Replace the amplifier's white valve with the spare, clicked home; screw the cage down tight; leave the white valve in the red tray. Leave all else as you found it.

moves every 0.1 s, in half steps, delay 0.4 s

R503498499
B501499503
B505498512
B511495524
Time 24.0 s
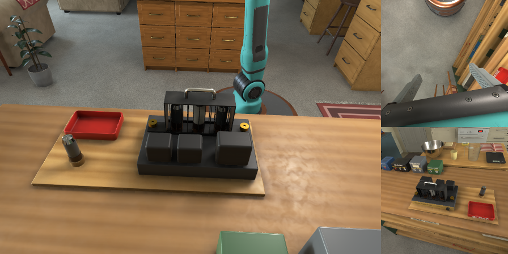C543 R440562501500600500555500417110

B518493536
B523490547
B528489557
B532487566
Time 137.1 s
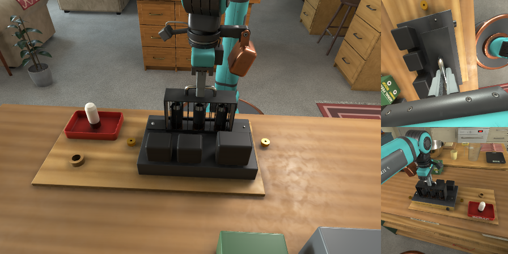C543 R506589382500600500504500600009

hold
R500496502
hold
hold
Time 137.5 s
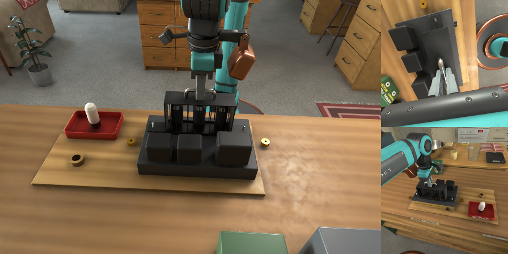C543 R506591382500600500504500600009

hold
hold
hold
R502498500500500500531
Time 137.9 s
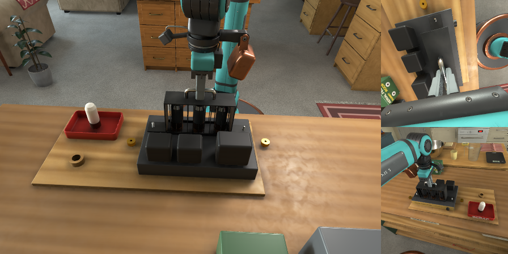C543 R506591382500600500504500600009

R502496500
R502486500
R500472502
R504448502
R508430502500500502500
R526428503500496506500
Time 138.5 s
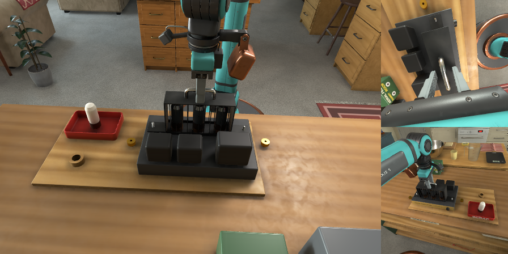C543 R506591382500600500504500600040

R544442500500494510500
R572478502501488516500
R594512500500486522497
R614544499498482526500
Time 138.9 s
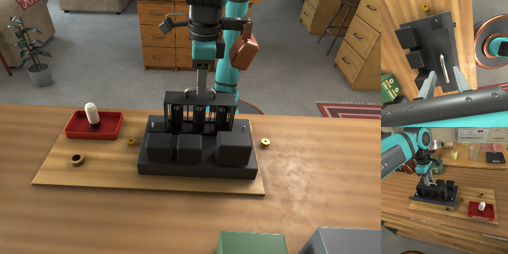C543 R507583382499600500504500600040

R624562498498480528500
R628570499497478528500
R630574499496478528500
R625578498496480526500
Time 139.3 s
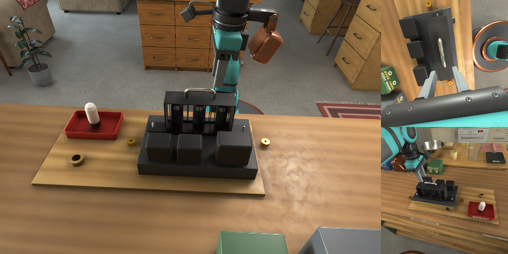C543 R518580382490600500497499600037

R617584497495482526500
R598594497495484519500
R578604498495488515497
R551608500498492510500
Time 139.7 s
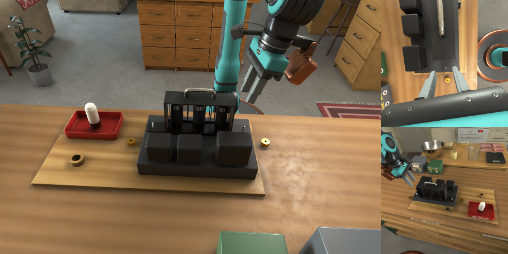C543 R538591381474597497486500599037

R528604502
R512584503
R503560503
R500534502
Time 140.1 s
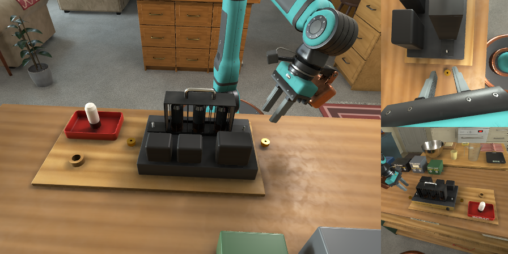C543 R554606380463593492478500598034

hold
hold
R500498502
hold
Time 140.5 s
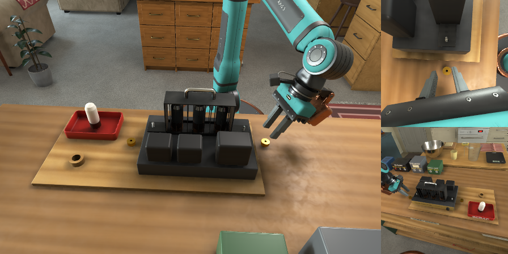C543 R556620380462592491477499597034

hold
hold
hold
hold
R497498503
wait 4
R500504502
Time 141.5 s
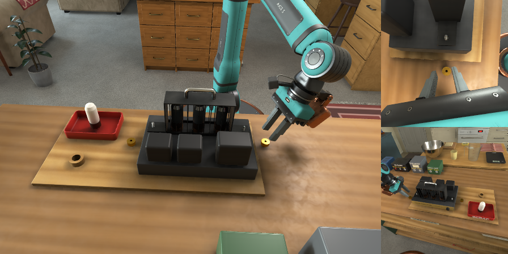C543 R556621380462592491477500597034

R500512502498498500500
R500528502
R499538504
R499544504
R499542504
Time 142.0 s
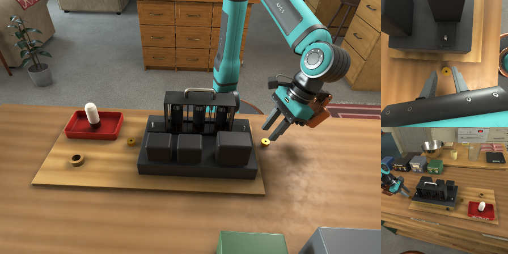C543 R556622380462592491477500597034

R500530502
R500520502
hold
hold
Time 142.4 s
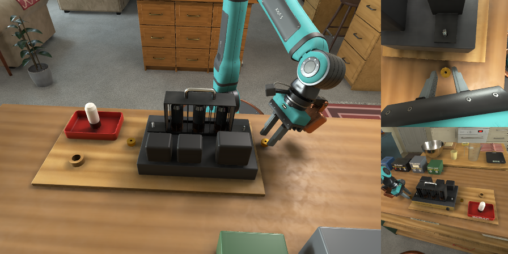C543 R556628380462592491476500597034

hold
R500498502500500500466
hold
hold
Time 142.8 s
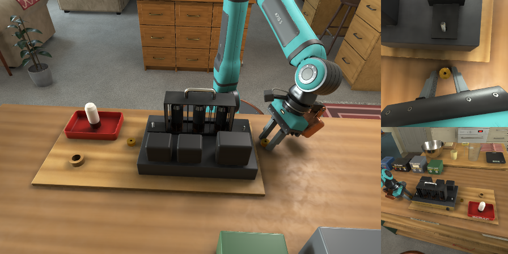C543 R556631380462592490476500597034

hold
hold
hold
R500490502
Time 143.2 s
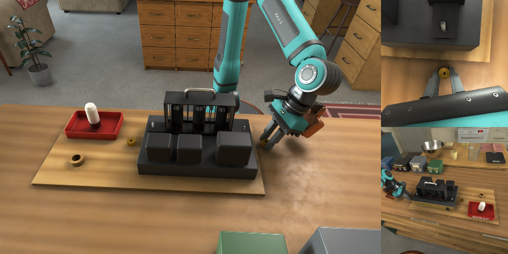C543 R556632380462592491476500597024

R500480502
R495456503500496500500
R491434504500490500500
R480410507500476500500
R468398510500458500500
R454400515500436500500
R442416519500420500500
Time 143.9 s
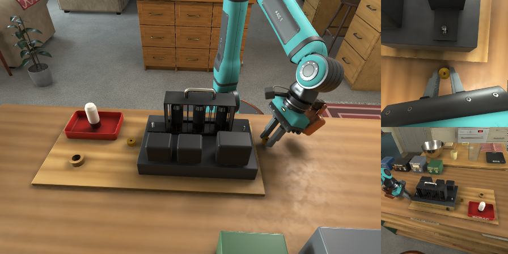C543 R556629380462592490476500597024

R440446520497416501500
R443474519497422501500
R456498513499438502500
R470510510499456501500
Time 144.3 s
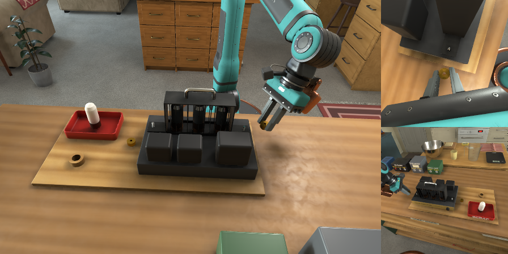C543 R551613382466592482452500588024

R482510507498474501500
hold
hold
hold
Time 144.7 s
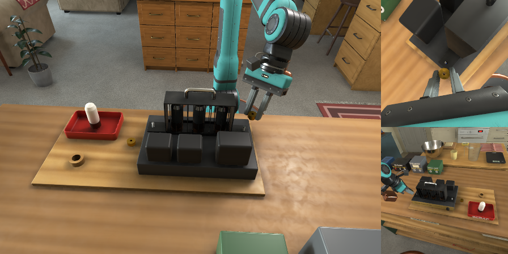C543 R542609384477592469421501561024

hold
R500498500
R498498497
R496500493
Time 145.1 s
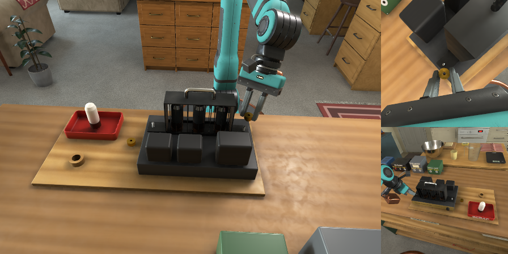C543 R541610385479592467416501555024

R493500490
R493500490
R492500488
R491502489
R491502489
R491502489
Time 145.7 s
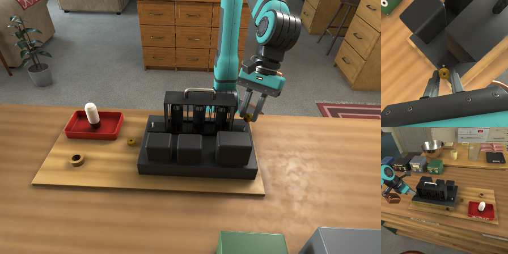C543 R540611384479592467416501555024

R495504492
R497506495
R500510500
R499512503
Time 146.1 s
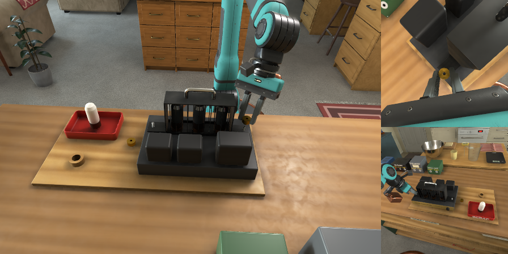C543 R539611382479592467416501555024

R499512503
R499512503
R499512503
R501514502
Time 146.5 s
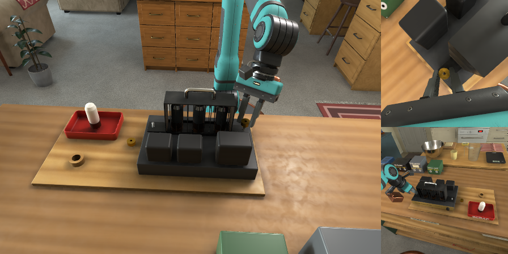C543 R538612380479592467416500555024

R501514502
hold
R501498502
hold
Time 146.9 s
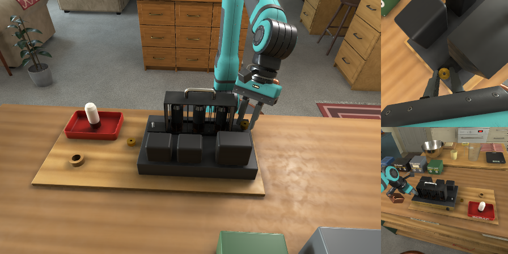C543 R538615380479592467416501555024

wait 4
R500498500502526499500
R500498500502554499500
R500498500503588501500
R500498500500610500500
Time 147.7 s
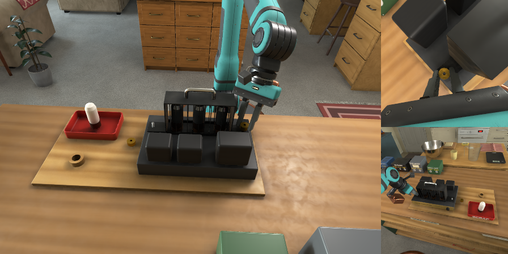C543 R538616380479592467416500555024

R500498500500628500500
R500498500498642499500
R500498500497650501500
R500498500498652501500
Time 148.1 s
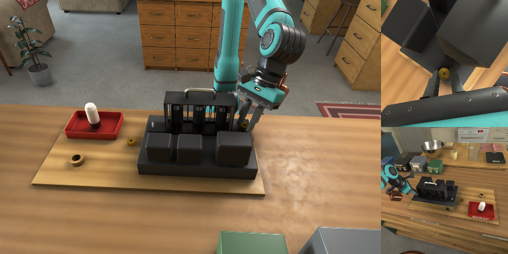C543 R538616381470592476437500577024

R500498500498650502500
R502498500498648502500
R502498499497632503500
R501498497498608504500
